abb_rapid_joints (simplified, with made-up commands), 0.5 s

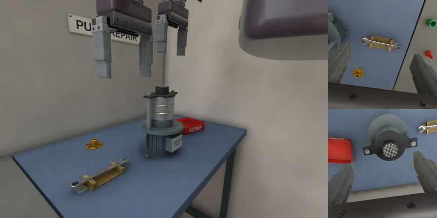R joints -31 18 17 109 -1 35 32, 364 -6 335, 1 0 -100, 1 100 0, 94. L joints 6 19 20 130 0 11 -6, 319 215 270, 0 0 -100, 0 100 0, 94. Torso joints 858. Base. Camera 56 447 276, 58 -79 -23, -80 -60 3
T_ROB_R: MoveAbsJ [-31.0,18.5,17.3,109.2,-0.6,34.6,32.0], v10, fine, tool0;
T_ROB_R: g_MoveTo 94.0;
T_ROB_L: MoveAbsJ [5.7,18.8,20.3,130.1,0.3,11.0,-6.1], v10, fine, tool0;
T_ROB_L: g_MoveTo 94.0;
Set_torso [857.7];
Set_base [0.0,0.0,0.0];

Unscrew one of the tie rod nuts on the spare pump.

T_ROB_R: MoveAbsJ [-30.9,18.7,17.3,109.0,-0.5,34.6,31.9], v10, fine, tool0;
T_ROB_L: MoveAbsJ [5.6,18.9,20.2,129.9,0.3,11.2,-5.9], v10, fine, tool0;
Set_base [0.4,-0.1,0.0];
